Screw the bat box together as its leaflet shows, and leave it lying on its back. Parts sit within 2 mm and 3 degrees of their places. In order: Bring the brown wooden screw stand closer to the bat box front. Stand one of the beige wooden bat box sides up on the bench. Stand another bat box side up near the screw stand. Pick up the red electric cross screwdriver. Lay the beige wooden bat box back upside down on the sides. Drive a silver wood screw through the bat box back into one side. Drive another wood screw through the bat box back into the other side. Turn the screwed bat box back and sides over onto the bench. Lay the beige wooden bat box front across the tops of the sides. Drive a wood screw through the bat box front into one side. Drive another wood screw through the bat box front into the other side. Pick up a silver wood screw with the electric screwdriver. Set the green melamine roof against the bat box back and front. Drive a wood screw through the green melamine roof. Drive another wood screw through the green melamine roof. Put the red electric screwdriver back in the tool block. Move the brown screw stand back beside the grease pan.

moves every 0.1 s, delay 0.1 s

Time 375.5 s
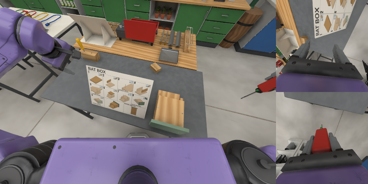C560 R655586313503600500490501599046e634563243 L423580335493591541463536415077e368560253 E500560

B500500596
B500500596
B500500595
B500500594
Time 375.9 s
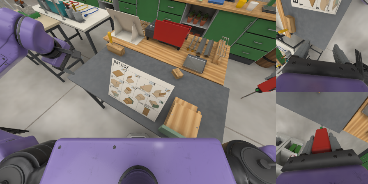C560 R655586314503600500490501599046e634564243 L423580335493591541463536415077e368560253 E500560

B500500594
B500500593
B500500592
B500500590
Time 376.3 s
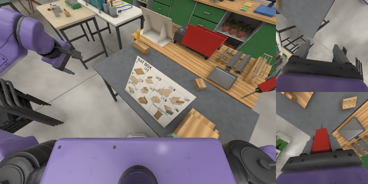C560 R655586314503600500490501599046e634564243 L423580335493591541463536415077e368560253 E500560

B500500589
B500500587
B500500585
B500500583
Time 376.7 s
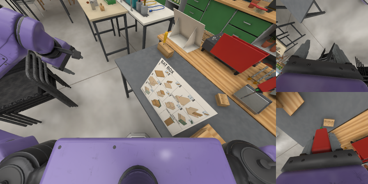C560 R655586314503600500490501599046e634564243 L423580335493591541463536415077e368560254 E500560

B500500581
R500499499 B500500578
B500500575
R500499498 B500500572
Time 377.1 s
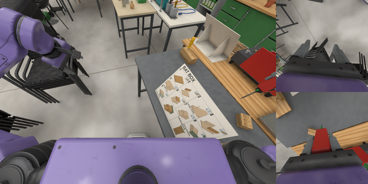C560 R655586314503600500490501599046e634564242 L423580335493591541463536415077e369560254 E500560

B500500569
B500500566
B500500562
L500500500 B500500559
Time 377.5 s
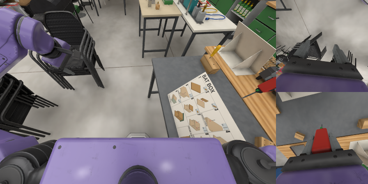C560 R655586313503600500490501599046e634564241 L423580335493591541463536415077e369560255 E500560

B500500555
B500500552
R500498499 B500500548
B500500544
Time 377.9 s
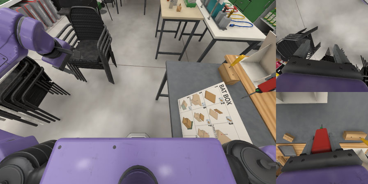C560 R655586313503600500490501599046e634563241 L423580335493591541463536415077e369560256 E500560

B500500539
R500499499 B500500535
L500499500 B500500531
R500499499500501500500 B500500527
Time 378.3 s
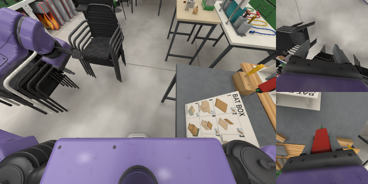C560 R655586313503600500490501599046e634563240 L423580335493591541463536415077e369560257 E500560

B500500522
R500499499 L500500500 B500500518
R500499498 B500500514
B500500509
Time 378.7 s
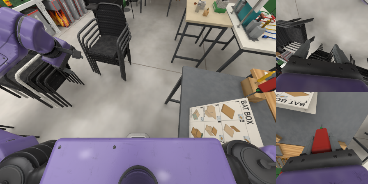C560 R655586313503600500491501600046e635563239 L423580335493591541463536415077e370560258 E500560

L500500500 B500500504
B503500500
B509500495
B519500489
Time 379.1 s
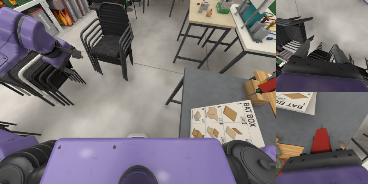C560 R655585313503600500491500600046e635563239 L423580335493591541463536415077e370560260 E500560

B528500482
B537499478
R500501503 L501502504 B545499473
R501500501 B553499469
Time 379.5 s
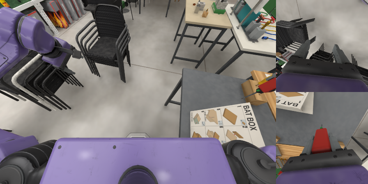C560 R655585313503600500490500600046e635563240 L423580335494591541463536415077e370560263 E500560

B559498466
B565498462
B569497460
R500500501 B573497459
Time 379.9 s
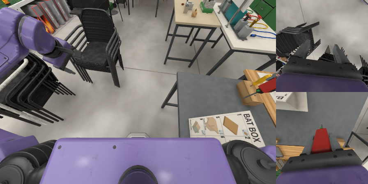C560 R656585313503600500491500600046e635563240 L423580335493591541463536415077e370560265 E500560

B575497457
B576497458
B576497457
B575497457
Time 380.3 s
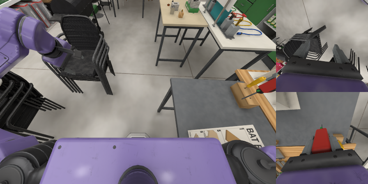C560 R656586313503600500490501600046e635563239 L423580335493591541463536414077e371560264 E500560

B572497459
B568497461
B564498464
B558498468
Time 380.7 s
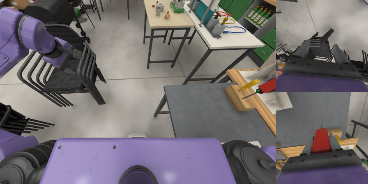C560 R656586312503600500490501600046e635563239 L423580335493591541463536414077e370560263 E500560

B551498471
B544499475
B536499481
B526499485
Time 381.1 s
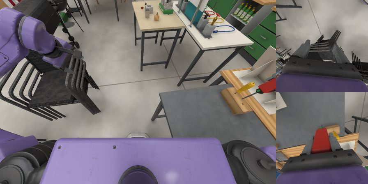C560 R655586312503600500491501600046e635563238 L423580335493591541463536414077e370560260 E500560

R499497498 L498499497 B517499489
hold
hold
hold
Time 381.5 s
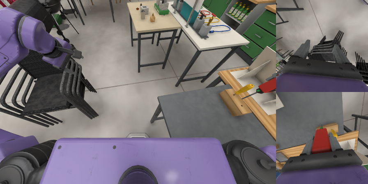C560 R655586313503600499490501600046e634563237 L423580335493591541463536414077e369560257 E500560

hold
hold
hold
hold
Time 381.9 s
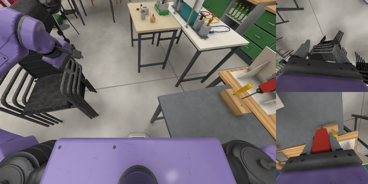C560 R655585313503600500490501600046e635563238 L423580335493591541463536415077e370560258 E500560

hold
hold
B500500500 E494499
E472494
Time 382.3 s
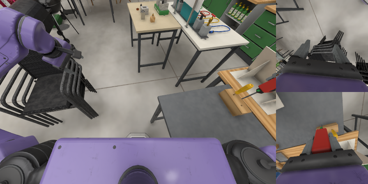C560 R655585313503600500490501600046e635563238 L423580335493591541463536415077e370560258 E500560

E439488
E403482
E378477
E368475
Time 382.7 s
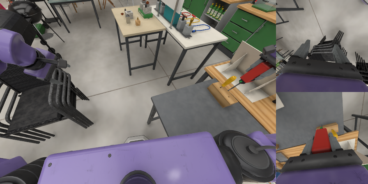C557 R632586347503600500467501594046e630564269 L401581312484591538484536408077e368561225 E486558

E377477
E402482
E439489
hold
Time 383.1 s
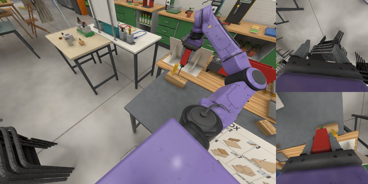C552 R563588393502600502427501568046e598566324 L376582255468591526529536411077e387562162 E458552

hold
hold
hold
hold
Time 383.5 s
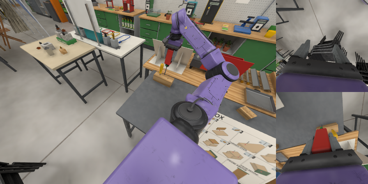C551 R552588397502600502422501563046e591566330 L374583246466591524535536414077e392562155 E454552

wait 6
R489504518501500499500
R481511535502501499500
R484523541503501498500
R499531531504501498500
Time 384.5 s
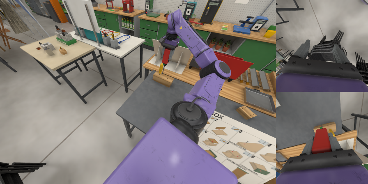C551 R548592406503600503423501563046e584568337 L374583246466591524535536414077e392562155 E454552

R522534508504500498500
R540531487
R551525474502499500500
R552519474500498501500
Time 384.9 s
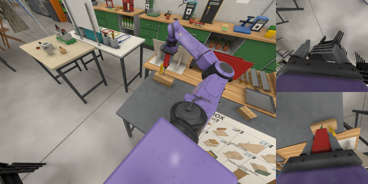C551 R559604406505600507422500563046e592566329 L374583246466591524535536413077e392562154 E454552

R542509497497496502500
R528501521495495502500
R511502533496496502500
R500507529498497501500
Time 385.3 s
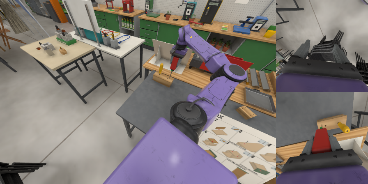C551 R571606409502600502419500559046e593566329 L374583246466591524535536414077e392562155 E454552

R497508518
R498503508500499500500
R499500502
hold
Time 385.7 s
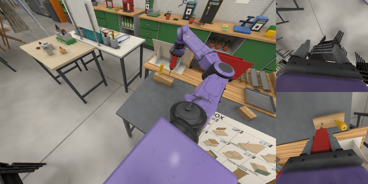C551 R570609414502600502419500558046e589568333 L374583246466591524535536414077e392562155 E454552

hold
hold
hold
hold
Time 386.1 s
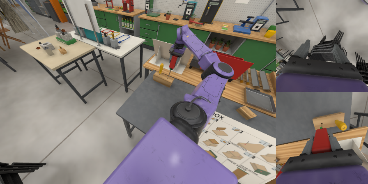C551 R570609414502600502419500558046e589568332 L374583246466591524535536413077e392562154 E454552

hold
R499503499
R498509499499500500500
R498516499
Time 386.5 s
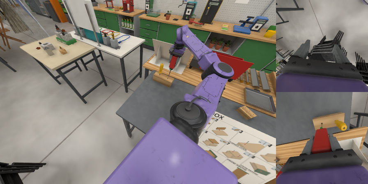C551 R570611414502600502419501558046e589568333 L374583246466591524535536414077e392562155 E454552

R499521499
R500525499
R500527499
R500528499
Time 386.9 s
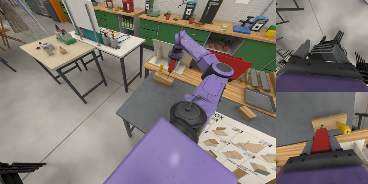C551 R569619414502600501419501558046e589568332 L374583246466591524535536414077e392562154 E454552

R500527499
R500521499
R500513500
R501506500
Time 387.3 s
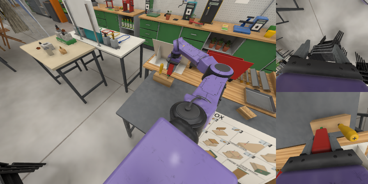C551 R569628414502600501419501558046e590569332 L374583246466591524535536414077e392562155 E454552

R501503500
hold
hold
hold
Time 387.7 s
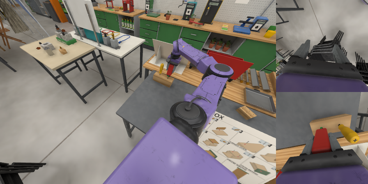C551 R569628414502600501419500558046e590569332 L374583246466591524535536414077e392562155 E454552

hold
hold
R501502500500500500524
hold
hold
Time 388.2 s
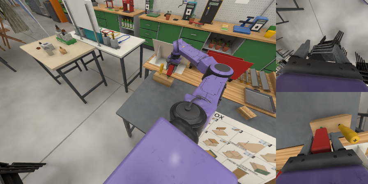C551 R570629414502600502418500558070e590569332 L374583246466591524535536414077e392562155 E454552

hold
R499499500
hold
hold
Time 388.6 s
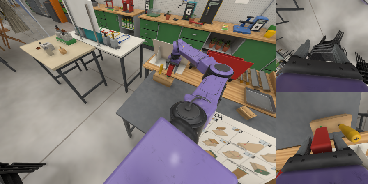C551 R569629414502600501418500558070e590569332 L374583246466591524535536414077e392562155 E454552

hold
hold
hold
R500500500
R500500501
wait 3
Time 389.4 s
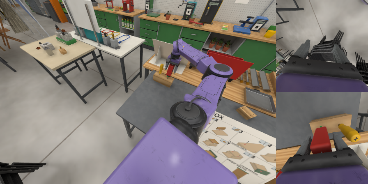C551 R569629414502600501419500558070e589569332 L374583246466591524535536414077e392562155 E454552

R500481500
R499462499
R499448497500501500500
R498449492500502500500
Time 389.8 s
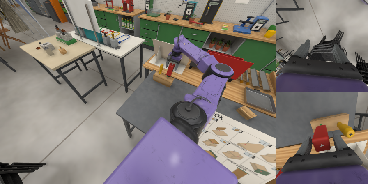C551 R569618414501600502419500558070e589569332 L374583246466591524535536414077e392562155 E454552

R497454485499504500500
R495460478500507500500
R492467468499510500500
R491472463500511500500
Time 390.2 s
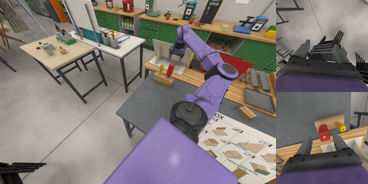C551 R568603407501600502423500564070e593567328 L374583246466591524535536413077e392562155 E454552

R493482471499508500500
R497491484
R499498496
hold
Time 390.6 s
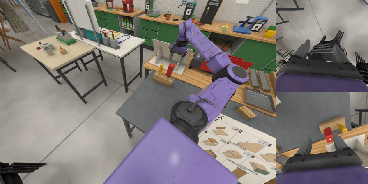C551 R566598400502600501428500569070e596566325 L374583246466591524535536414077e392562155 E454552

hold
hold
hold
hold
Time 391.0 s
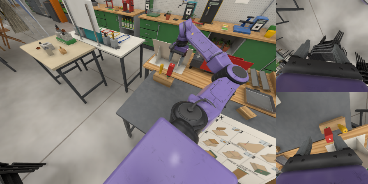C551 R566599400501600501428500569070e596566325 L374583246466591524535536414077e392562155 E454552

hold
hold
hold
hold
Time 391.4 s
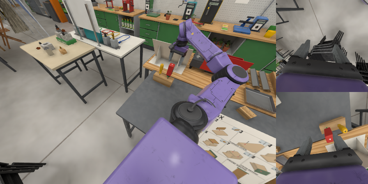C551 R566599400501600501428501569070e596566324 L374583246466591524535536414077e392562155 E454552

hold
hold
hold
hold
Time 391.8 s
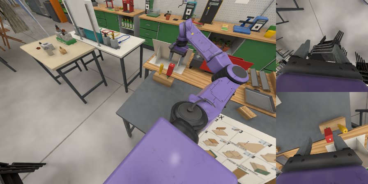C551 R566599400501600501428501569070e596566325 L374583246466591524535536414077e392562155 E454552

hold
hold
hold
hold
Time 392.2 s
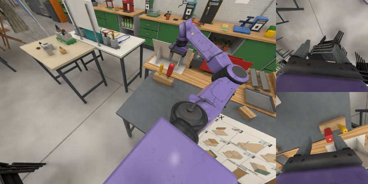C551 R566599400501600501428501569070e596566325 L374583246466591524535536414077e392562155 E454552

done
